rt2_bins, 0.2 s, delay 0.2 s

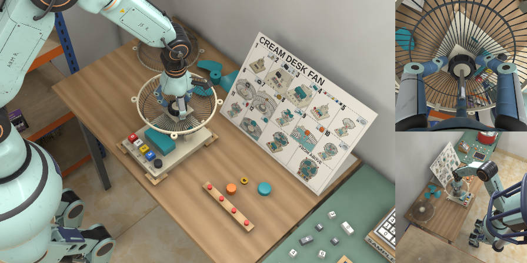R 436 -148 148, 1 1 -100, -100 -6 -1, 60, tips 0 -37 146, 34 19 147, -32 20 147. Base. Camera -75 -794 1168, 39 43 -81, 74 -67 0

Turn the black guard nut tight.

0 127 128 128 128 129 215 136 128 128 128 128 128 128 128 128 128 128 128 128
